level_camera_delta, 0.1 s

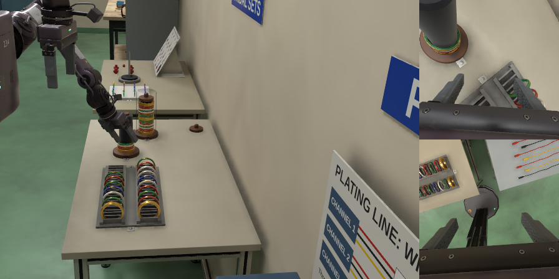R -324 310 1074, 0 100 0, -6 0 -100, 110. L -290 745 1736, 45 86 23, 80 -27 -54, 86. Base. Camera 858, 2 39 92, 100 -5 0

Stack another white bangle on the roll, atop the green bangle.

R500500500500500500500 L516498477486490508500 B500500500
